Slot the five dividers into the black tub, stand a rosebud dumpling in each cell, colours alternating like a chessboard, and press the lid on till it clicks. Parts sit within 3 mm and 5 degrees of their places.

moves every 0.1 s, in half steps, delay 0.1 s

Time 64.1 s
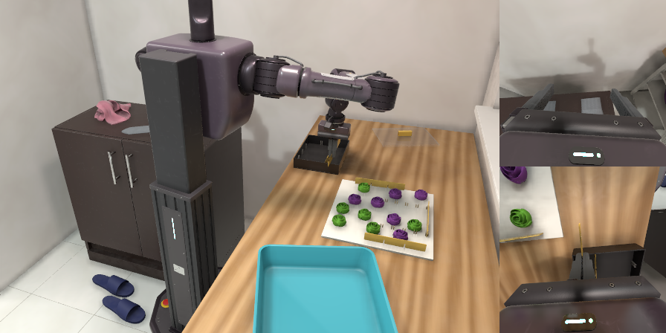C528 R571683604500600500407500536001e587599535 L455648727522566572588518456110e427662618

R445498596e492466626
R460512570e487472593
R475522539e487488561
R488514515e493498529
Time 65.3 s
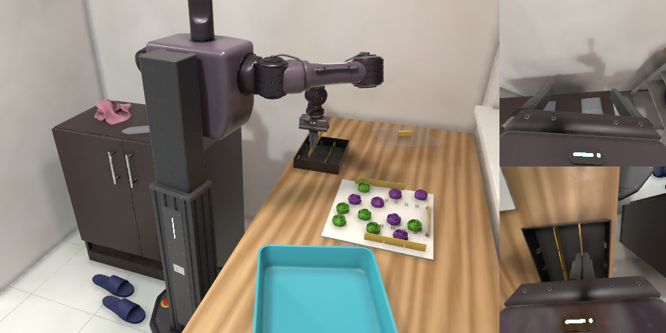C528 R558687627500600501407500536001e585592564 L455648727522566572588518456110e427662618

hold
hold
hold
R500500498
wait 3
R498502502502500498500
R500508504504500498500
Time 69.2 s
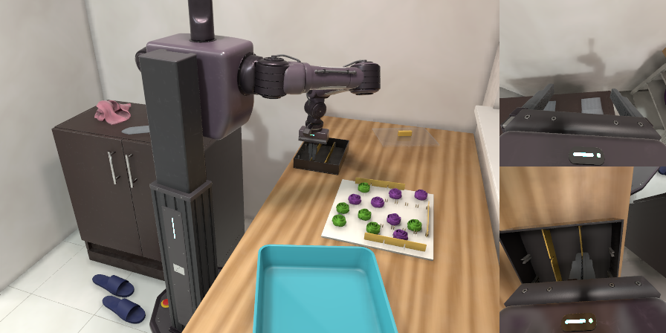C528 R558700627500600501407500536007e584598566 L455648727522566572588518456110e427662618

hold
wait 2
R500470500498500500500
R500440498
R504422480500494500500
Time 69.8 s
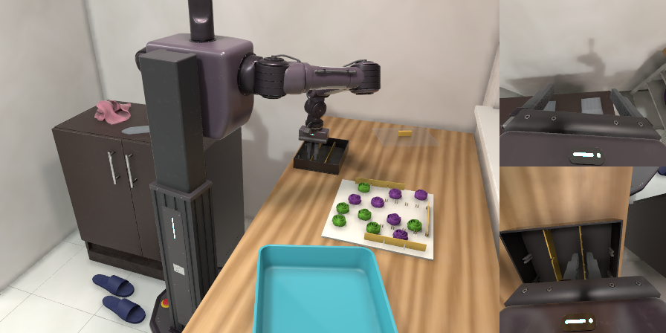C528 R558697627500600500407500536015e584597566 L455648727522566572588518456110e427662618

R511422455500484500500e514452451 Le500500502
R523450418500472500500e513456423
R533482387498462500500e513480389
R536498373498458500500e503500369
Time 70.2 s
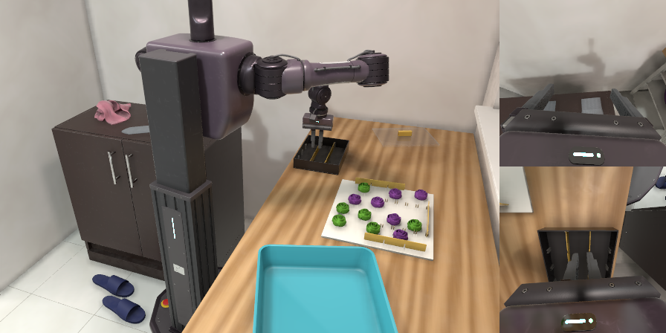C528 R561683618500600501403500524015e587588553 L455648727522566572588518456110e427663618

R536500373500458500500
R536502373500456500500
R534500377498456500500
R534500375498458500500
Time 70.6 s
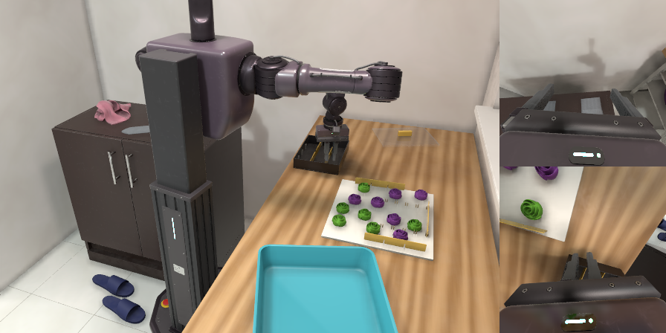C528 R570683589500600501400500491015e584590521 L455648727522566572588518456110e427662618

R534500375500458500500
R534500375500456500500e416500390
R534500375498456498500e417470412 Le498502502
R536500375498456498500e421450433
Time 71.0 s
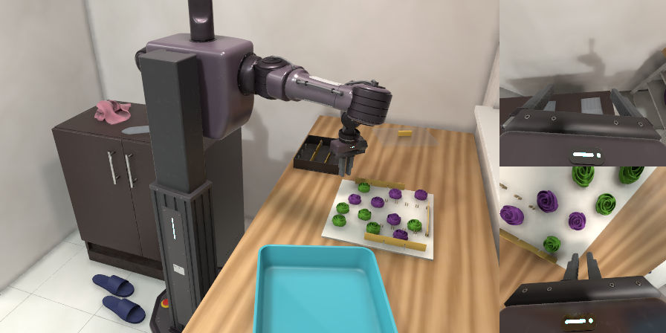C528 R578683562499600501409500459015e567592492 L455648726522566572588518456110e427662618

R538498377500456498500e422450445
R538498376500456498500e426464457
R534500375498456500500e437472469
R534500375498458500500e444474476
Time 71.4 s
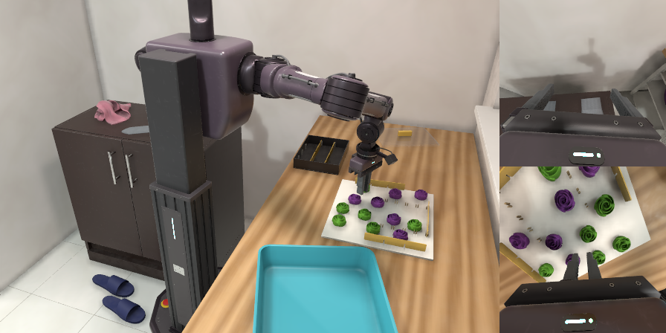C528 R587683534500600501427501431015e549582478 L455648727522566572588518456110e427662618

R536500377500458498500e457474485
R534504379500458500500e475476493
R531512389500460500500e490484499
R520528428500472498500
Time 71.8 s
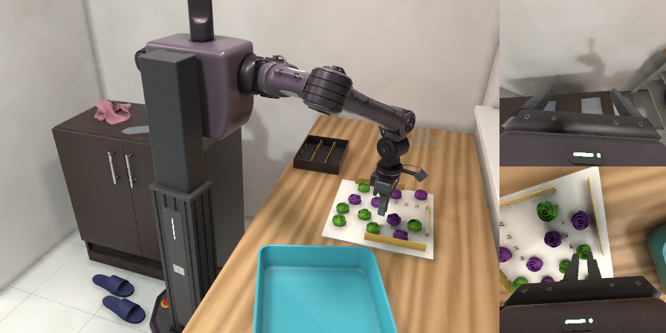C528 R594683509500600500449500414015e539576475 L455648727522566572588518456110e427662618

R508538465498486498500
R501526488
hold
hold
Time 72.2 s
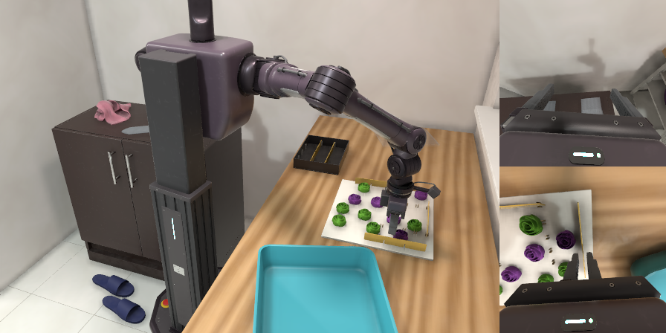C528 R598690495500600500465500406015e541577476 L455648727522566572588518456110e427662618

hold
hold
hold
R498518502
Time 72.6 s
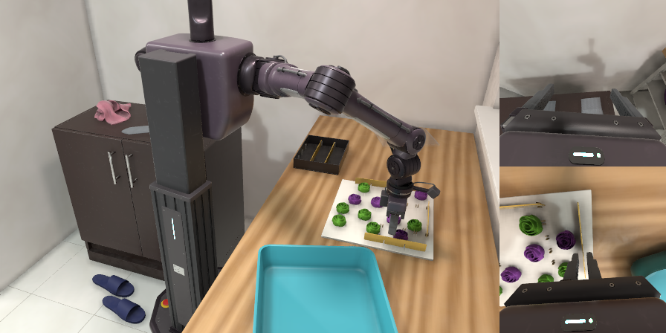C528 R598690495501600500465500406015e541577476 L455648727522566572588518456110e427662618

R496534500
R498536500
R496530500
R496516500
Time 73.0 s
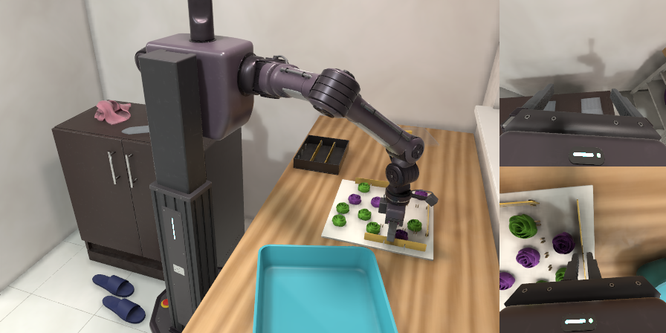C528 R598697496500600500465500406015e544579476 L455648727522566572588518456110e427662618

R498504500
hold
R498498500500500500485
hold
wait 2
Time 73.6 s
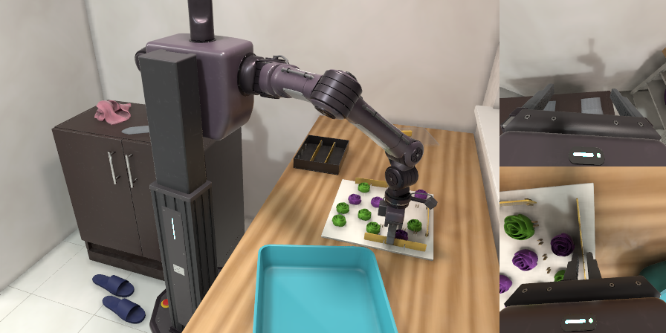C528 R598699496500600500465500406015e545580477 L455648727522566572588518456110e427662618

hold
hold
hold
hold
R498472498e487494494
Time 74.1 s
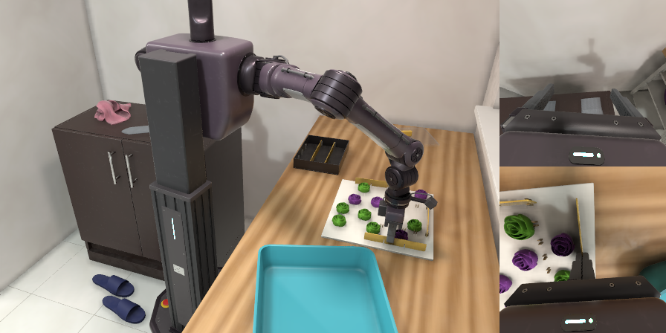C528 R598699496500600500465500406001e545580477 L455648727522566572588518456110e427662618

R496442500e473482491
R496418502e469470492
R493408511e468468494
R485426547
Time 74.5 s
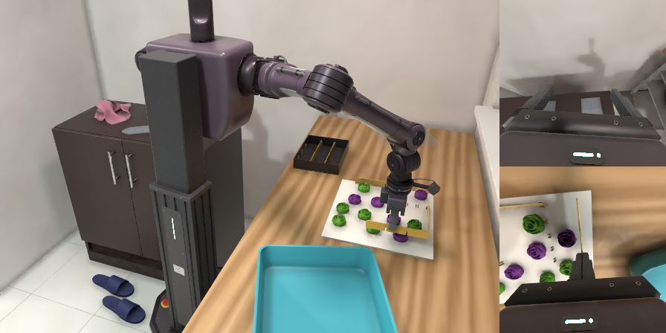C528 R598685496501600500465500406001e540576475 L455648727522566572588518456110e427662618

R475452582
R470478605
R467494615e533518508
R464500619e547524513
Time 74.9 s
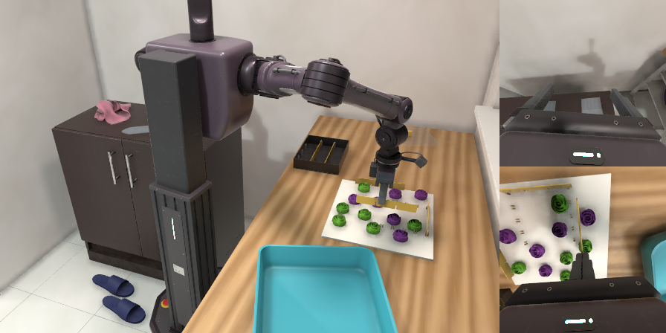C528 R593676515501600500465500406001e538573475 L455648727522566572588518456110e427662618

R464498619e560524523
R465500617e571526532
R464500619e581530545
R464498621e586532556
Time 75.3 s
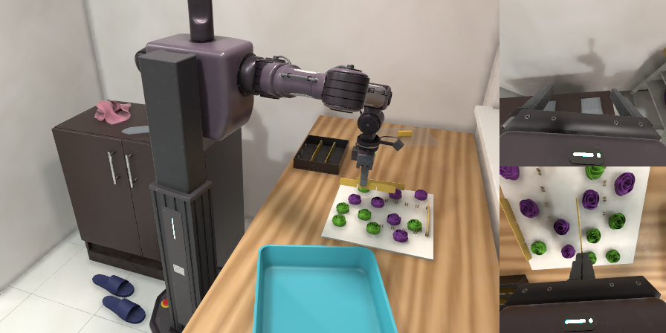C528 R585677542501600500465500406001e551578480 L455648727522566572588518456110e427663618

R464498619 Le502498504
R465500617
R465500617502502500500
R463500617
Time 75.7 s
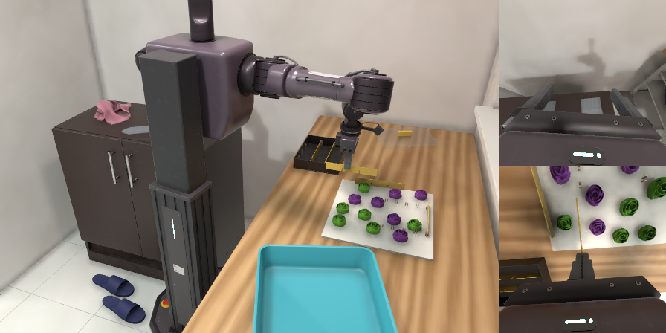C528 R578677569500600500465500406001e571586496 L455648727522566572588518456110e427662618

R464498619
R464498619e552532629
R463500617e539514635
R463498617e525502636 Le500498504
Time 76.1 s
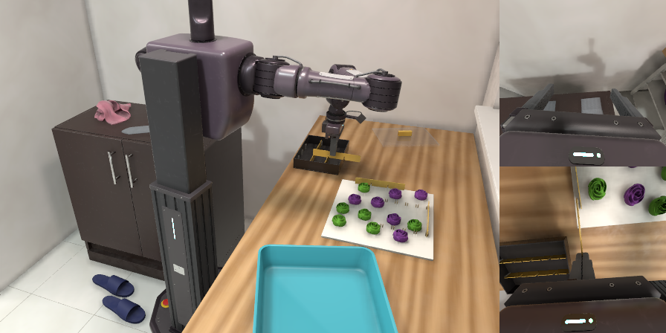C528 R571677592500600500464500407001e585594522 L455648727522566572588518456110e427662618

R465500615e511490636
R466514603e500476625
R472528587e492474606
R484540553e492488572
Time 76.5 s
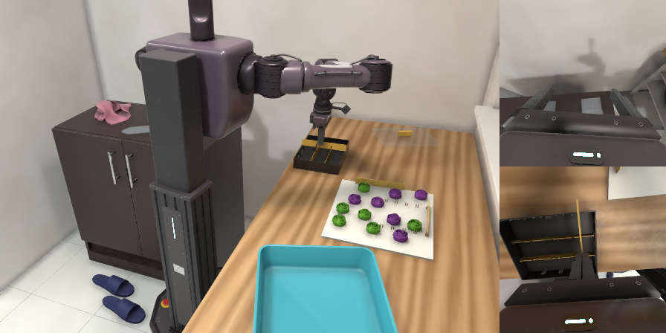C528 R563679620500600500464500407001e588592551 L455648727522566572588518456110e428662617

R494542519e494502536
R498526502
hold
hold
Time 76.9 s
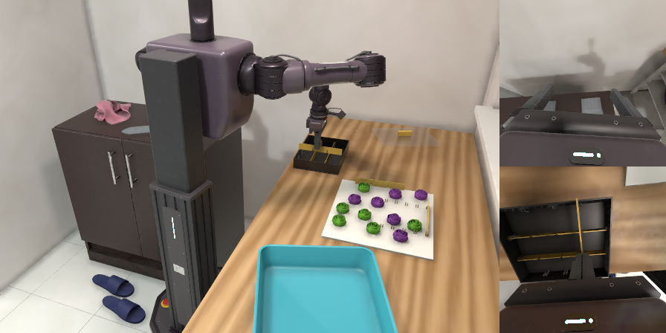C528 R562687625500600500464500407001e586591561 L455648727522566572588518456110e427662618

hold
R498500500
hold
hold
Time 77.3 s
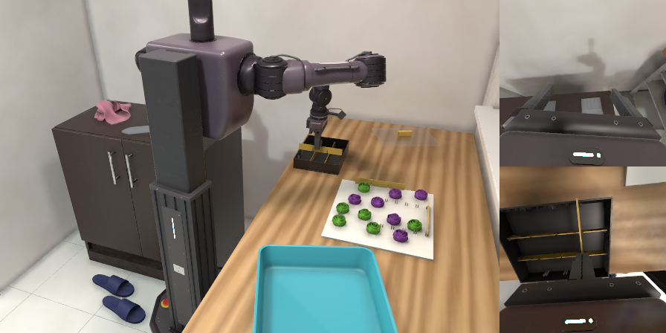C528 R562687625500600500464500407001e586591560 L455648727522566572588518456110e427662618

hold
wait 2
R496502498502500504500
R496506498503500506500
R496510498501500506500
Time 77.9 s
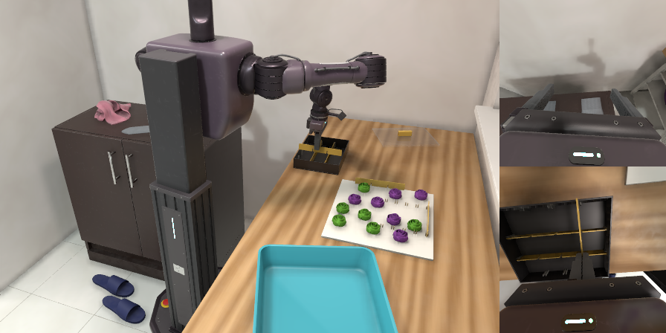C528 R562687625499600501464500407001e586591560 L455648727522566572588518456110e427662618

R498512498502500504500
R500510498
R502506496
R500506498498500496500
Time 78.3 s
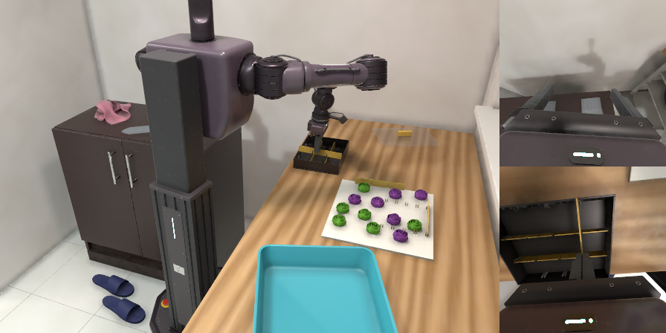C528 R562690624496600502464501407001e587592558 L455648727522566572588518456110e427662618

R500510498497500494500
R498516500497500494500
R498520500
R496524498500500498500
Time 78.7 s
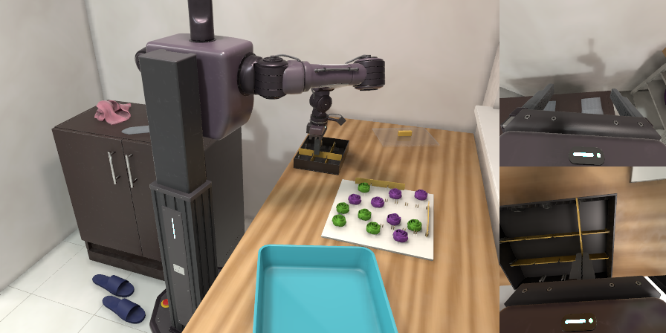C528 R562693625500600500464500407001e586593561 L455648727522566572588518456110e427662618

R498524498
R498522500
R498518498
R498512500
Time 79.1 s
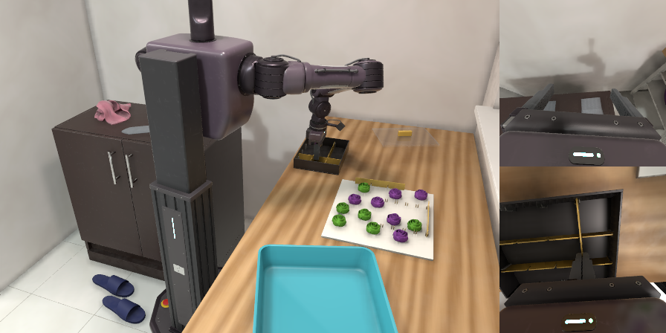C528 R562698624500600500464500407001e585596562 L455648727522566572588518456110e427662618

R498508500
hold
hold
R498500498500500500514
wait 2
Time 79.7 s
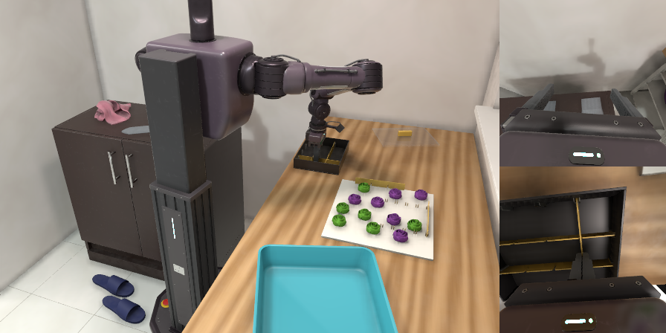C528 R562700625501600500464501407001e585597563 L455648727522566572588518456110e427662618

hold
hold
hold
hold
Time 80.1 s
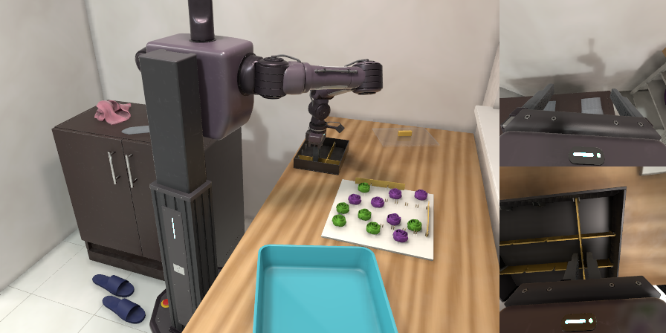C528 R562700624500600500464500407015e585597563 L455648727522566572588518456110e427662618

hold
R498472498
R500446498
R507426491e506466483
R519420478e510462465
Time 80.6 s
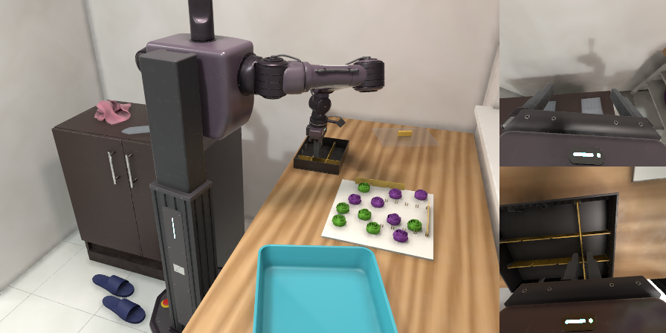C528 R562692624501600500464501407015e586595561 L455648727522566572588518456110e427662618

R548444453500498500500e511474435
R573476428e507490416
R584494417498496502500e504500408
R584500415e496500413
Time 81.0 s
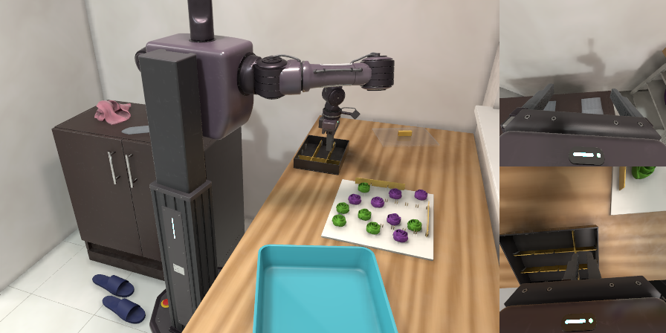C528 R572682615501600501465501406015e588589547 L455648727522566572588518456110e427662618

R584502417500496500500
R584500419500496498500
R584500417
R582500419500498500500
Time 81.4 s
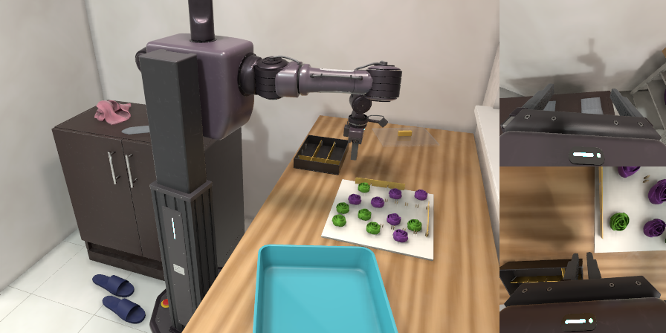C528 R594683594500600500468500405015e586589527 L455648727522566572588518456110e427662618

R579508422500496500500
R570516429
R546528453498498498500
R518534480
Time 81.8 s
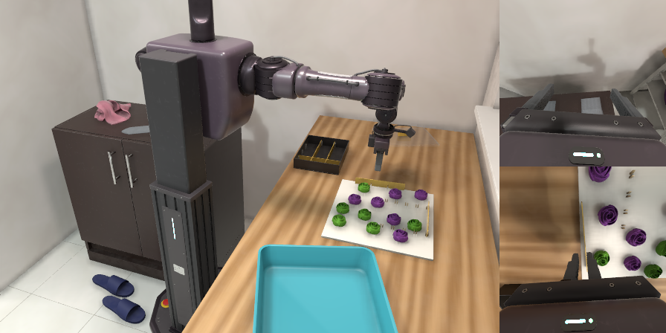C528 R611686577500600501470500405015e582591515 L455648726522566572588518456110e428662618

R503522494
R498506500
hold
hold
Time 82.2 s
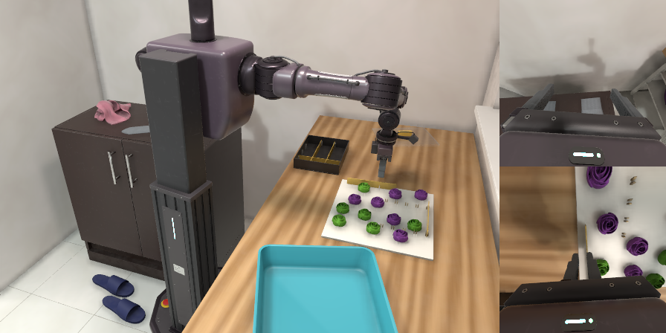C528 R612690576500600500471500404015e582591515 L455648727522566572588518456110e428662618

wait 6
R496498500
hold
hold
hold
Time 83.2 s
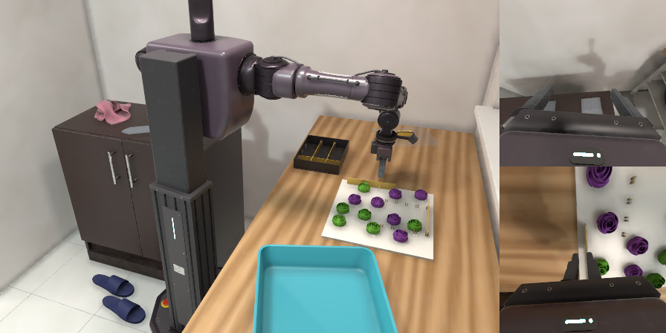C528 R612690576500600500471500404015e582591515 L455648727522566572588518456110e428662618

R480502496
R465510492502502500500
R471518493
R484524496
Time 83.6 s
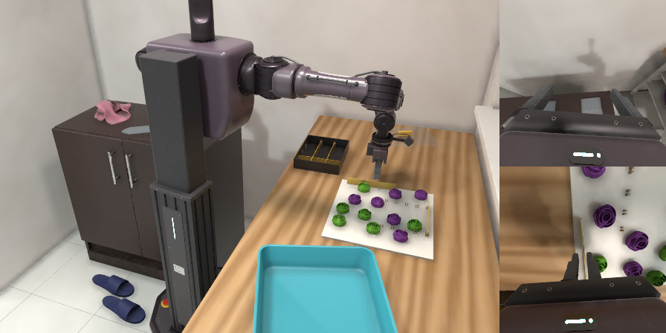C528 R608692575500600501470501405015e581592513 L455648727522566572588518456110e428662618

R494530499
R498528502
R498514500
R498502498
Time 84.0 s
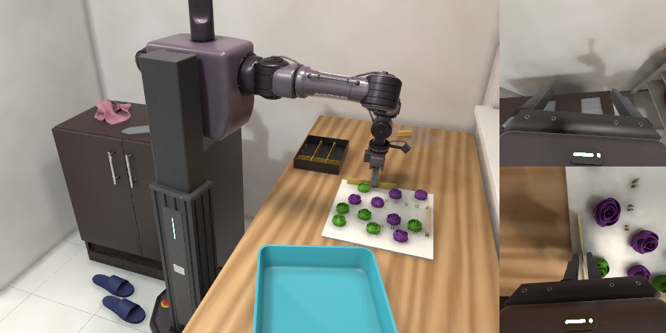C528 R607699575500600500470500405015e582592515 L455648727522566572588518456110e428662618

hold
R496498498500500500485
hold
R498498500
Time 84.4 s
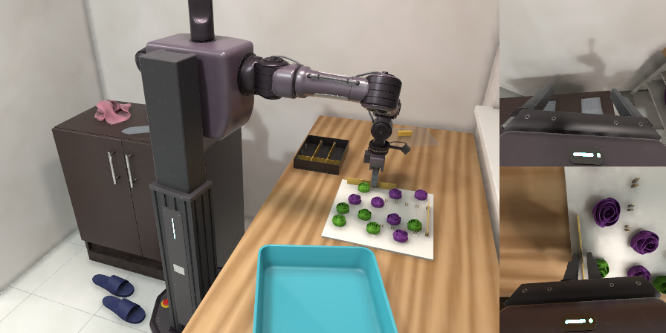C528 R607699575500600501470501405015e582592515 L455648727522566572588518456110e428662618

hold
hold
hold
R498468500
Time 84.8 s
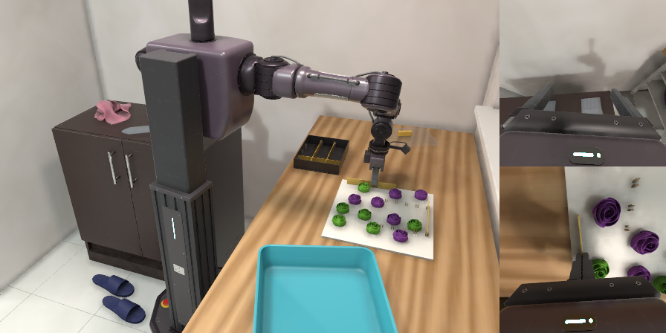C528 R607699575500600501470500405001e582592515 L455648727522566572588518456110e428662618

R496438504
R483424524
R468428551498502500500
R450456583e525488561
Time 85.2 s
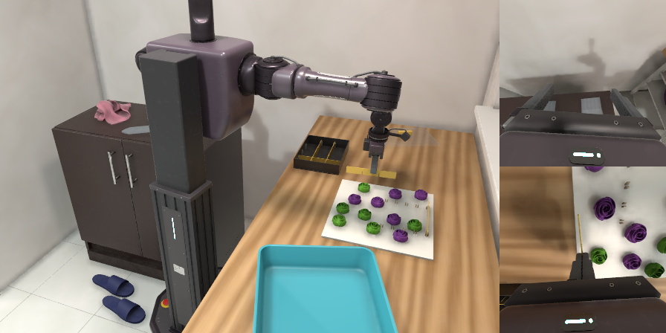C528 R605686579500600501469501405001e581591513 L455648726522566572588518456110e428662618

R438486606500502500500e530486590 Le498500504
R435500613500504500500e529488604
R435500611e519494613
R431500611500502500500e511496616
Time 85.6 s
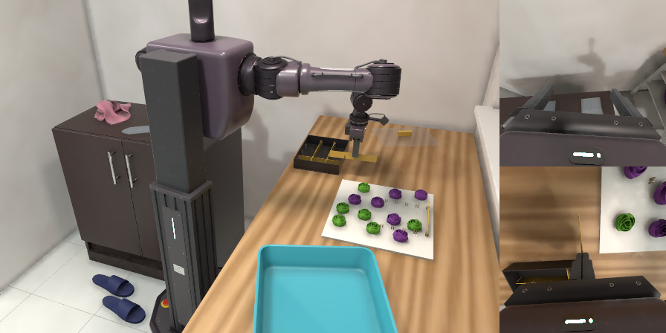C528 R592683602500600500467500406001e587589530 L455648727522566572588518456110e427662618

R431500611500504500500e503502619
R433498611e493502618
R438502604502502500500e479494614
R453512575502502500500e478490588
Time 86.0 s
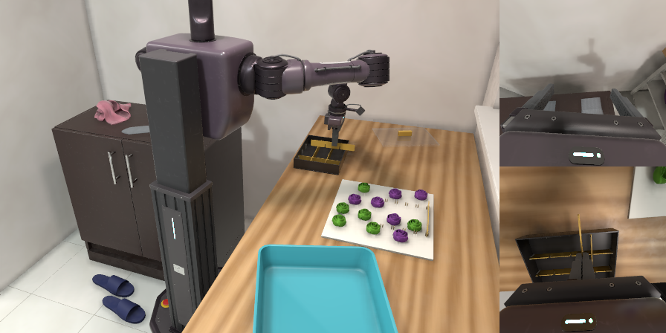C528 R577683627500600500465500406001e587589556 L455648727522566572588518456110e427662618

R473520543
R488514517
R498504502
hold
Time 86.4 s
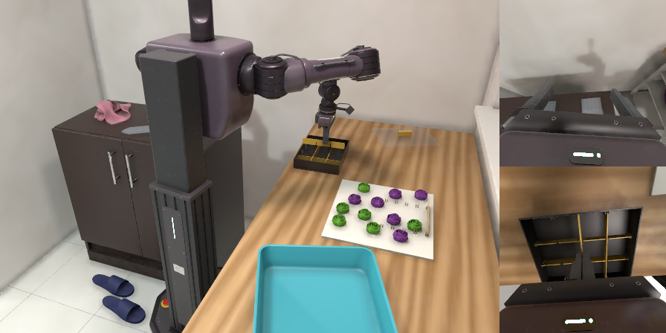C528 R572686636500600500465500407001e584588569 L455648727522566572588518456110e427662618

hold
hold
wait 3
R500500496
hold
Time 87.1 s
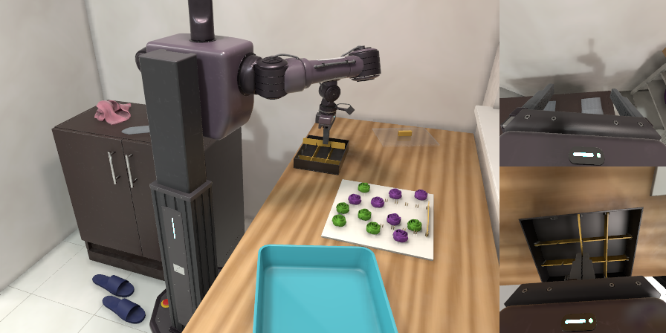C528 R572687636500600500465500406001e584588569 L455648727522566572588518456110e427662618

hold
hold
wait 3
R496502500502500504500
R492506501503500506500
